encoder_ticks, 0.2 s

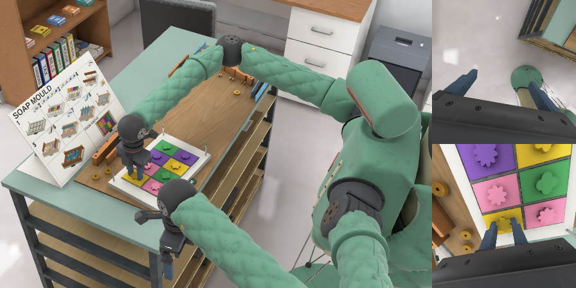R joints 97 15 -98 90 -84 84 -3, 778 124 47, 0 0 -100, -97 23 -1, 29. L joints 24 116 -8 128 119 -88 31, 467 509 263, 0 0 -100, 0 -100 0, 110. Torso joints 514. Base. Camera 202 1159 1289, 20 -70 -68, -95 -32 5
3154,2220,939,3074,1096,3004,2018,29,2316,3367,1958,3506,3403,1043,2396,110,514,0,0,2048

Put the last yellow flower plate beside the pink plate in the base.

3154,2220,938,3074,1096,3005,2019,44,2316,3367,1959,3506,3403,1043,2396,110,514,0,0,2048
